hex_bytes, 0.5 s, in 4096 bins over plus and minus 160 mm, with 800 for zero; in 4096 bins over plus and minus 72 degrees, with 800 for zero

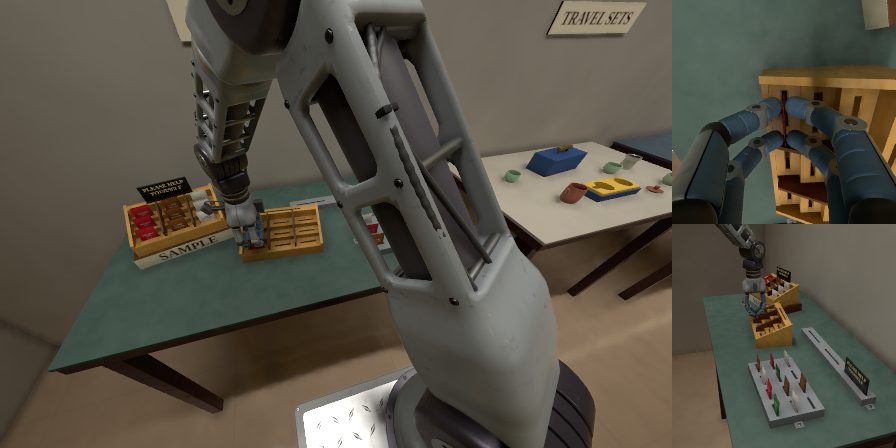R -231 460 432, 0 100 2, -15 -2 99, 2, tips 18 -9 146, 18 9 146, -18 10 146, -18 -8 146. Camera 527, 0 68 74, 100 0 0

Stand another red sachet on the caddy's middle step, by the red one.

7C78065A9800800800E0E8007C98008008397FC8008237FD8007B97FF
